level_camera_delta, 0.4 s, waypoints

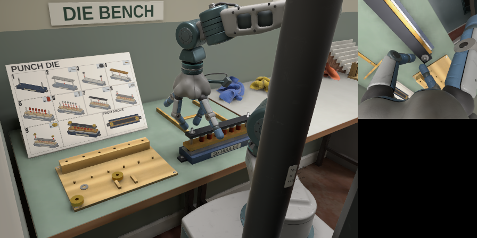R 51 403 793, 3 100 3, -80 4 -60, 20, tips 0 -20 157, 124 0 138, 0 19 158, -124 0 138. Base. Camera 514, 2 44 90, 100 -4 0

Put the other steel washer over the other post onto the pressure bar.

R437491488497500504499t500500500i500500500m500500500r500500500 B500500500
